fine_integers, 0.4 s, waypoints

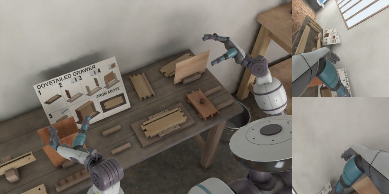R 737 -233 324, 29 96 1, 91 -28 32, 119, tips 21 -14 152, 30 130 154, 6 130 155. L 597 505 390, 96 -29 -2, -28 -92 27, 119, tips 21 14 152, 30 -130 154, 6 -130 154. Base. Camera -40 492 1266, 56 -26 -79, -46 -89 -3
73749,-23326,32373,-12837,-13218,-16590,11900,2139,-1360,15191,2993,12961,15360,580,13029,15451,59735,50486,39033,19980,-229,18801,11900,2147,1353,15194,2994,-12961,15359,582,-13013,15447,0,0,0

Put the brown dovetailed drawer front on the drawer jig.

74117,-23630,32052,-12859,-13150,-16536,11900,2124,-1353,15192,2996,12954,15362,572,13023,15453,60187,50130,38970,20079,-202,18773,11900,2135,1349,15194,2994,-12955,15362,580,-13005,15450,257,-196,-21
